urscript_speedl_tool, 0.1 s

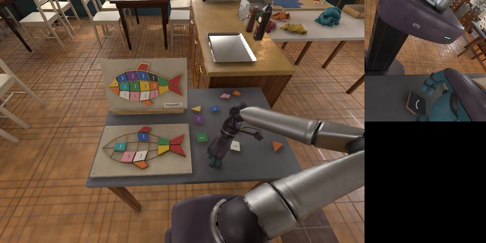R 158 667 309, 0 100 0, -61 0 -79, 45, tips 15 17 124, 23 77 125, 7 77 125, -10 40 66, -21 39 60. Base. Head -3 52. Camera 705, 0 79 62, 100 0 0

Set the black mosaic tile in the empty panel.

speedl(in_tool([0.001, 0.003, 0.054, 0.00, 0.00, 0.00]), a=5)
rq_move(160)
set_thumb([0.000, 0.026, 0.000])
set_index([0.000, -0.024, 0.000])
set_middle([0.000, -0.025, 0.000])
set_ring([0.000, 0.000, 0.000])
set_little([0.000, 0.000, 0.000])
set_base([0.000, 0.000, 0.00])
set_head([0.00, 0.00])
